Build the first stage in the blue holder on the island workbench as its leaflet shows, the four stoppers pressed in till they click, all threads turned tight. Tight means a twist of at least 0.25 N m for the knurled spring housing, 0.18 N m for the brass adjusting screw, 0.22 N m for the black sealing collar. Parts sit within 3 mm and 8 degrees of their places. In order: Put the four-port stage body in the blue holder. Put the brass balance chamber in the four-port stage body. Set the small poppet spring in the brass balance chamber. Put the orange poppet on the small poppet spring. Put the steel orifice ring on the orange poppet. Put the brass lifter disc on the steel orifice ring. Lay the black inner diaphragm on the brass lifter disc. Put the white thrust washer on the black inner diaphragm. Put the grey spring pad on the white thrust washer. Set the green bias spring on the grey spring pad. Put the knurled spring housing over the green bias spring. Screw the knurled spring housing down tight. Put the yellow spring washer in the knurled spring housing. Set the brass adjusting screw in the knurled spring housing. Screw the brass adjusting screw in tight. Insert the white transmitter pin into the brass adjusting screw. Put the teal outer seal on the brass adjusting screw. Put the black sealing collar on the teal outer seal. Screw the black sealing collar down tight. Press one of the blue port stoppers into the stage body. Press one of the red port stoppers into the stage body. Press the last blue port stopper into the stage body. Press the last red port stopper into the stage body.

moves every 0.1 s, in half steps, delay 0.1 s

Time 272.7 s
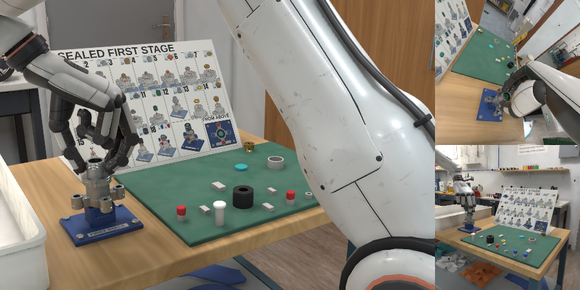C519 R446576439500600500594500533027t522542676i534590678m509592678r485560579l469559572e499490364

R502498497502406501500t500494500i500506500r501496504l500499502
R504498498502404501500t500496500m500502500r500497509l501497507
R504496498502406501500r500499506l501498505
R502496497503408502500t500503500i500498500m500498500r500500510l501498510
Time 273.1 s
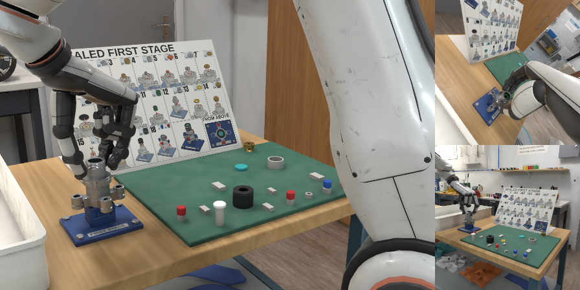C519 R446577439501600499550500587038t521537677i534596678m509597678r486557584l469558575e515480352

R502496497502412504500t500506500i500495500m500495500
R504496498502418504500t500505500l501499505
R504496498502438504500t500504500i500495500m500495500
R504496498502466504500t500504500i500495500m500495500
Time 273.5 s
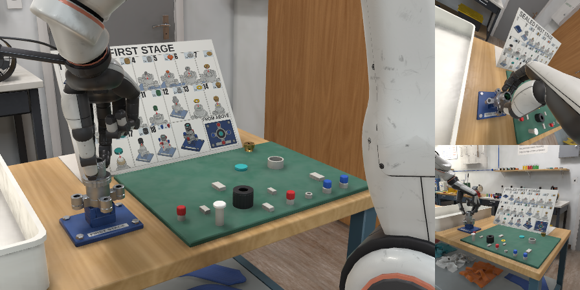C519 R446576438501600499486501599029t521542677i534592678m509593678r486557594l470556585e530475344

R503498499501486503500t500502499i500499499m500498499
Rt501516495i499493497m500492496r500500497l500500497
Rt502528490i498488495m499487494r500500496l501500496
R501496498502500501500t502524492i498489497m499489495r500500496
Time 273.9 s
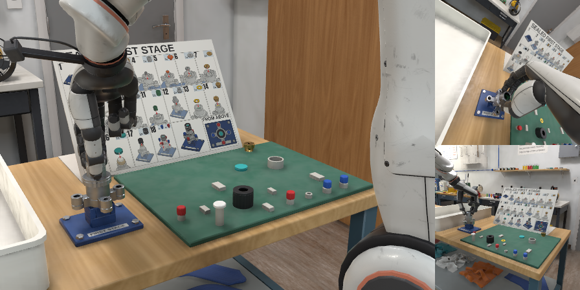C519 R446576438500600500470500596024t522544676i534589677m509590678r486557593l470555584e533475343

Rr500500496l501501496
Rt502522493m500489496r500500496
R502496501r500500496l501501497
Rt502521493r500501496l500501497
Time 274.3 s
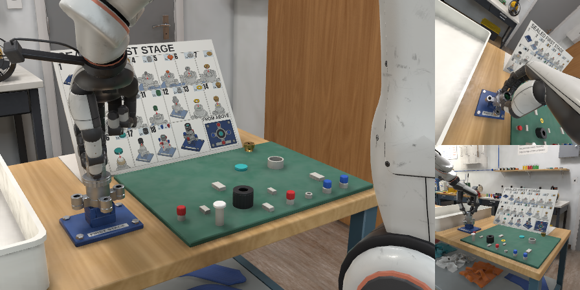C519 R446576438500600500470500596022t521545676i533589677m508590677r486557587l470556579e533475343

R502496501500502500500
R502496501500510500500t502520494i499491498m500490497r499501496l500501497
R503496499500524500500
R503496499500546500500t501519494m500491496r499501497l500501497
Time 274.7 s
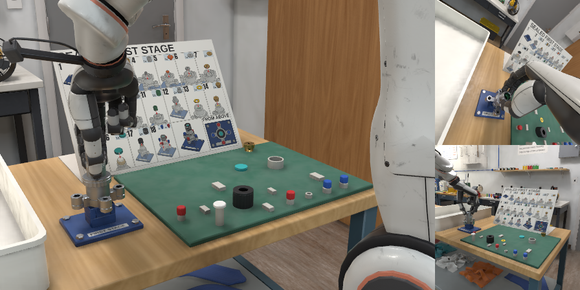C519 R446576438500600500473500596023t522545676i534588677m509590678r486558583l470558575e532475343

R503498499500562500500i498491497m499490496r500502498l500501498
R500498500498572499500t502521494
R500498500498578499500t502522493i498490496m499489495r500502499l500501499
R503498499498580499500t502523492i498489496m500488495r499502499
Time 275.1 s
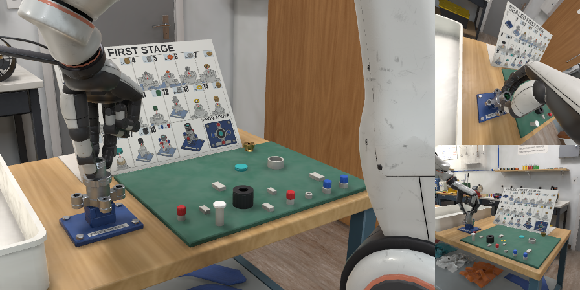C519 R446576438499600500523500597023t521545676i534588678m508590678r486559580l469559573e522477348

R503498499498580499500t502523493i498490497
R503498499497580498500t502523492
R503498499497580498500
R503498499497580498500
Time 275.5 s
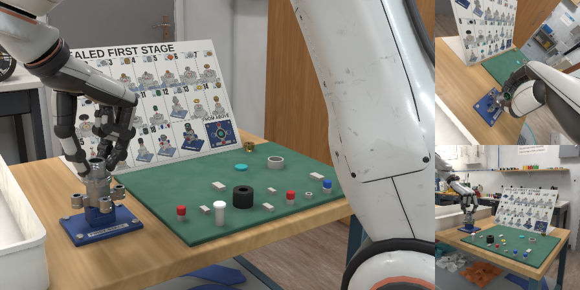C519 R446576439499600501569500572022t521545676i534588677m509590678r485561579l469560572e511482355

R503498499497582498500
R503498499497582501500
R503498499497568501500
R504498498497536501500
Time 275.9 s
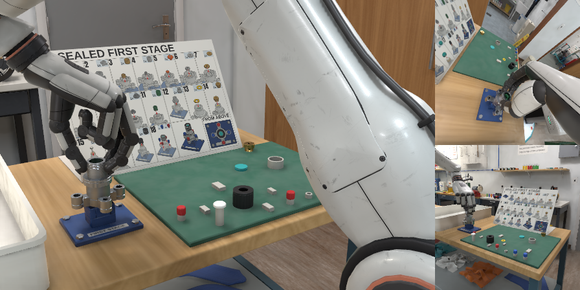C519 R446576439499600501598500520022t521546676i534589677m509590678r485561579l469560572e498492366

R504498498
hold
hold
hold
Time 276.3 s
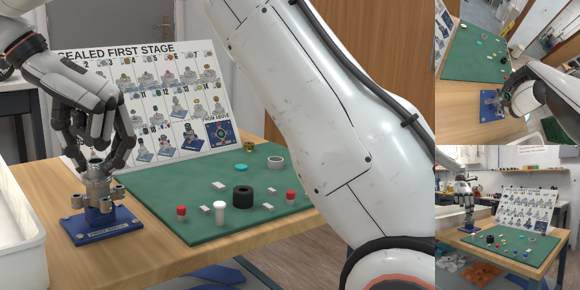C519 R446576439500600501600500504022t521545676i534588677m509590678r485561579l469560572e495495369

R504498498498494499500t501511497i499495499m500494498
R504498498498484499500t499500500i500499500m500499500
R504498498500454500500t500499500i500501500m500501500
R504498498500422500500t499499500i500502500m500502500
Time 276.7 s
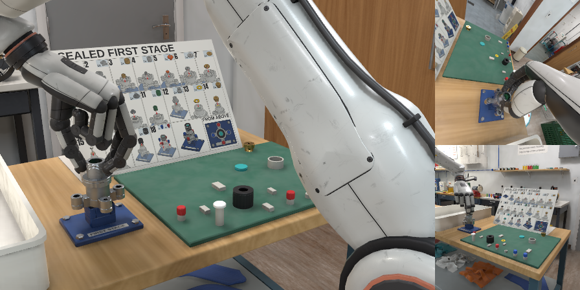C519 R446576439500600500599500513025t522543676i534589678m509590678r485561579l469560572e495495369

R503496495500406500500t499500500i500503500m500503500
R502498497502406501500t499499500i500503500m500503500
R504498498502404501500t500495500i500505500m500504500r500498505l501498504
R504498498502406501500t500494500l500498504
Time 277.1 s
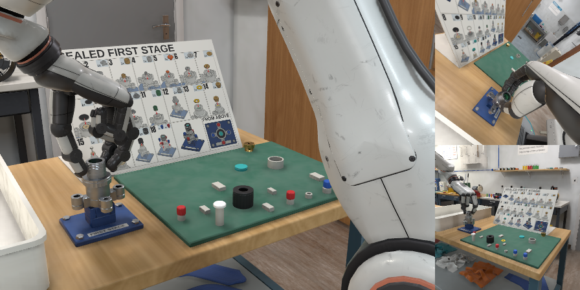C519 R446577438500600500568500573030t521541676i534592678m509593678r485561580l469560572e508484357

R502498497502408501500t500496500r501496506l501497508
R502498497502408501500t500504500i500498500m500497500r500498510l501498509
R503496495501412503500t500506500i500496500m500495500r500499509
R505496496502420504500i500496500m500495500
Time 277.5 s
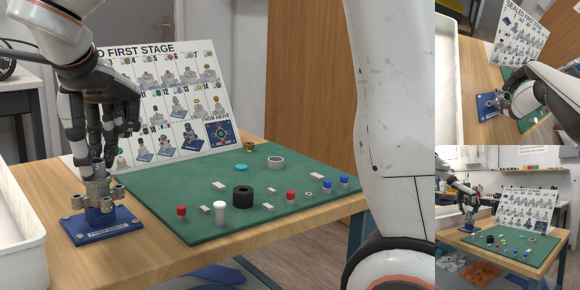C519 R446576438501600499499501600031t521540677i534594678m509593678r486557592l469556583e528476346

R504496498502444504500t500504500i500496500m500495500
R503498499502470504500t500504500i500496500m500501500
R503500499501488503500i500496500m500501500
Rt501506498i499498499m500495498r500500499
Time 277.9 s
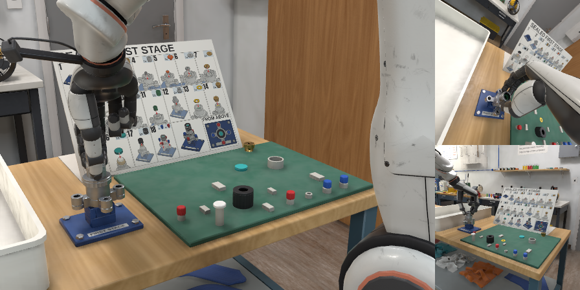C519 R446576438501600500471500596026t521543677i534590678m509592678r486557594l469556584e532475343

Rt502519494i498492497m499488496r500500496l501500497
Rt502521493i498490497m499488496l501501496
Rr500500496
R502498501500508500500t502522493i499490497m500488496r500500496l501501496
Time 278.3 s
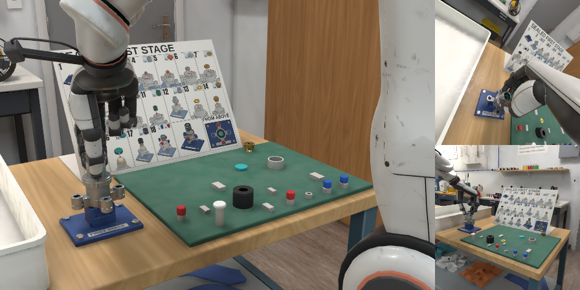C519 R446576438500600500470500596023t522545676i533589678m508590678r486557590l470557581e533475343

R502498501500518500500t502525492i498489496m500487495r500501496
R501498498500538500500t502523493i498490497m500488496r500501496l500501497
R501498498500558500500t501517495i499493498m500491497r500501496l500501497
R502498501500572500500t501518495i499492498r500501496l500501497
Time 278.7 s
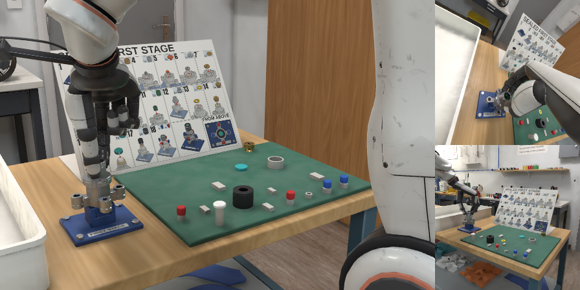C519 R446576438499600500491500600023t521545676i533589677m509590678r486558585l470558577e531475344

R502498501498578499500t502519494m500489496r500501496l500501497
R503498499498580499500t502521493i498491497m499488495l500501497
R503498499498580499500r499502498
R503498499498580499500t504520494
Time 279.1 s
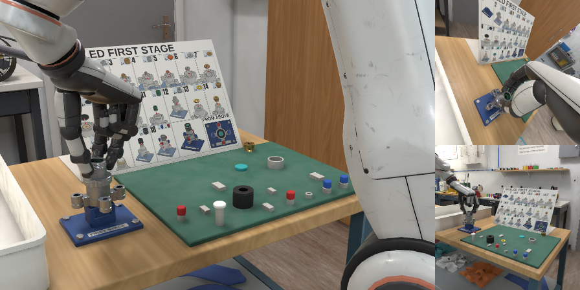C519 R446576438499600501547500588023t519545676i534588677m509590678r486559581l469559573e519478350

R503498499497582498500i499493498r499502499
R504498498497582498500t507519495m500489496
R503498499497580498500
R503498499497580501500t509518495m500491497r500501499
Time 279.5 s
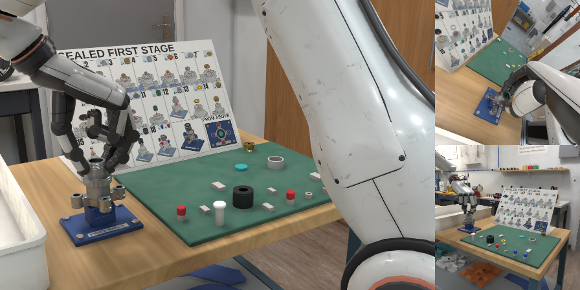C519 R446576438499600501589500545021t516546676i535589678m509588678r485560580l469559572e504486359

R502498501497574501500t510516495i497491497m500494497
R502498501497546501500t511514496i497493498m500496498
R502500504t512512497m500499500
R504498505497502501500t512512497i498489497m500499500
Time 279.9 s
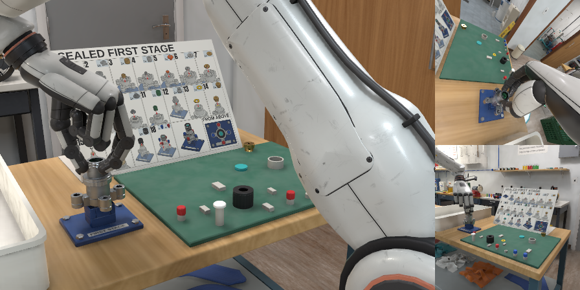C519 R446576438500600501600500504019t516548675i534591678m509585676r486561579l469559572e495495369

Rt513513497
R503498499502500501500
Ri498488496
R503498502500498500500t513513496
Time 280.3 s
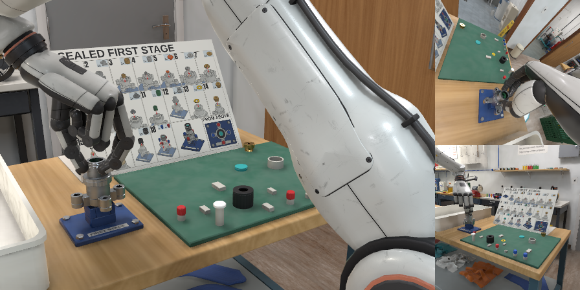C519 R446576437500600501600500503019t517548675i535591678m509585676r486561579l469559572e495495369

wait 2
R503498502
Rt514522493i496483495m499495498
Rt515526491i496481494m499493497
Rt515528490i496479493
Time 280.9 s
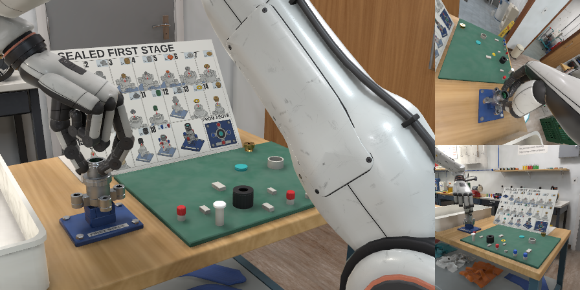C519 R446576437500600500600500504018t517548675i535591678m509583676r486561579l469559572e495495369

Ri496478493m500496499
Rt516528490
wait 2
R506498509499514502500
R507498514499526502500
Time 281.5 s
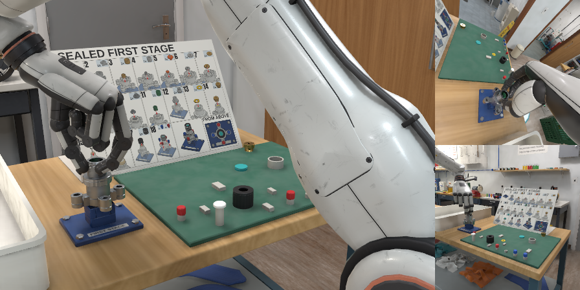C519 R446576437500600501600500504016t518549675i535591678m508581675r486561579l469559572e495495369

R507498514500520500500
R508498510500508500500t519528489i495477492m500497499
hold
hold
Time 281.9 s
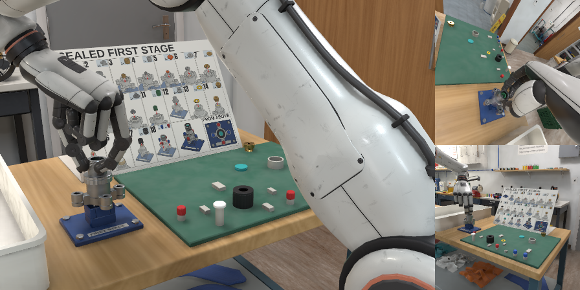C519 R446576438500600500600500491015t517549675i534591678m508579675r486561579l469559572e493498372

R503498499m500500501
hold
Rt517525491i497478493m500495497
hold
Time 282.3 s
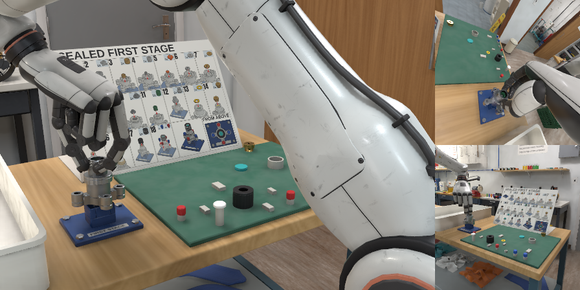C519 R446576438500600500600500491015t519550675i533592678m508579676r486561579l469559572e493498372

R503498499t517526491i497477492
Ri496476492m500499500
hold
hold
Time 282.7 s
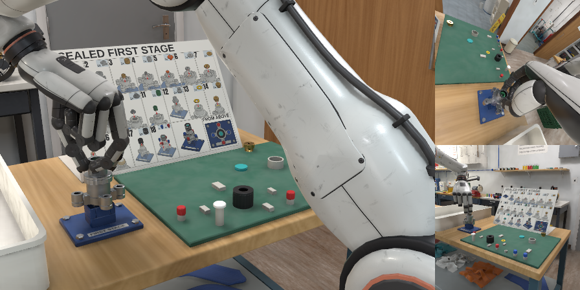C519 R445576437500600500600500491012t520550675i534592679m508575673r486561579l469559572e493498372

R503498499
hold
Rt515524491i496476492m500499499
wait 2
R508500513500494500500t507513496i498486496r501500500l499500500
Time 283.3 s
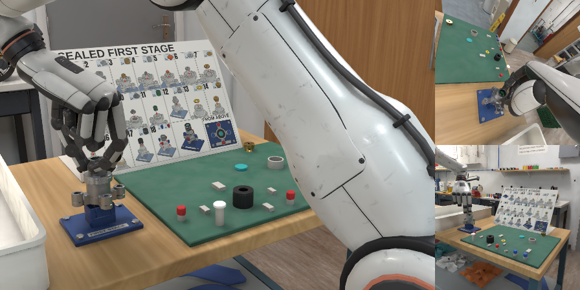C519 R445576437500600500600500491011t523551675i533593679m508574672r486561579l469559572e493498372

R510500517500484500500t501501500i500499500m500500501
R510500517502460501500t500499500i500501500m500502501
R508500513502434501500t502499500i501502500
R506500506502422501500t503500499i500502499m500504500r499500500l501500500
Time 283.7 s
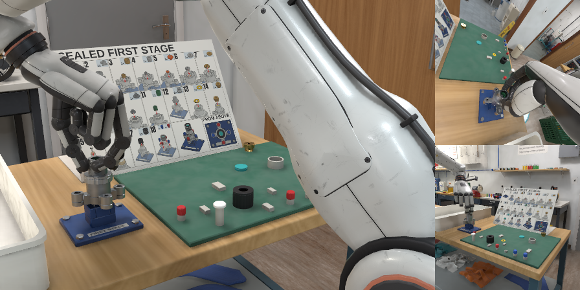C519 R446576438500600499599500511016t520547676i533595679m508574672r487561579l468559572e495496370

R506498506502418501500t502502500i500499500m500503501
R504496508503418499500t501496500i500503500m501512503r499499501l501499501
R503496507503424499500t500494501i500501500m501521507r500500505l501499502
R500496507503444502500t499493500i500501499m502527508r500498505l502496505
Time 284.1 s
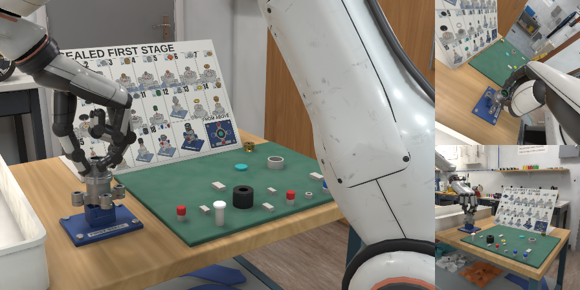C519 R447577438500600499577500564019t523545676i533598679m508573670r486560580l468559573e506485359

R499496509503466502500i500499499m502527509r500498510l501499506
Rt499499500i500498499m501512503r500498508l501499504
R501498498500494500500i500497500m500497500r500499507l500500502
Ri500496500m499492498l500500502
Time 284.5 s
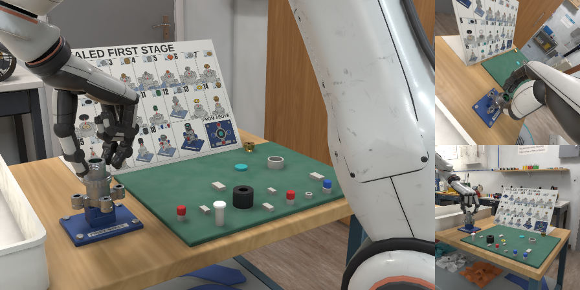C519 R446576439500600500562500578039t522539676i533597678m510601679r486558591l469557579e512481354

Ri500496500m499493499r500499502l500500502
Rl500500502
Rl500500502
R506500499l501500502
Rl501500502
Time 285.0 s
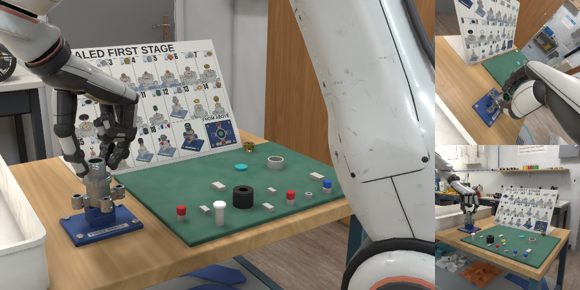C519 R446576439500600500561500579032t522540676i533592678m509593678r486557594l469556582e512481354

hold
Rl500499502
hold
Rt499501500
Rt499500500m500499500
Ri500496500m500495500
Rt500499500
